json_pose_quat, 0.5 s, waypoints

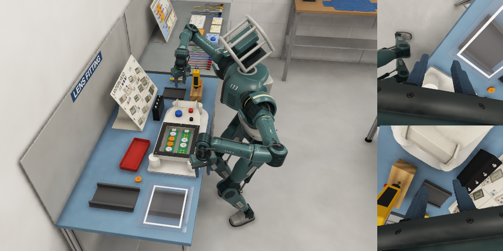R 339 -226 222, 5 -10 -99, 93 38 1, 45. L 396 418 174, 1 -1 -100, 100 -1 1, 41. Base. Camera 684 1334 1364, -18 -71 -68, -97 26 -2
{"right": {"position": [0.339, -0.226, 0.222], "rotation": [0.048, 0.558, 0.828, -0.027], "gripper": 0.045}, "left": {"position": [0.396, 0.418, 0.174], "rotation": [0.007, 0.709, 0.705, -0.001], "gripper": 0.041}, "base": [0.000, 0.000, 0.000]}

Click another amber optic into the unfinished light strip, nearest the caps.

{"right": {"position": [0.388, -0.416, 0.248], "rotation": [0.085, 0.474, 0.875, -0.047]}}
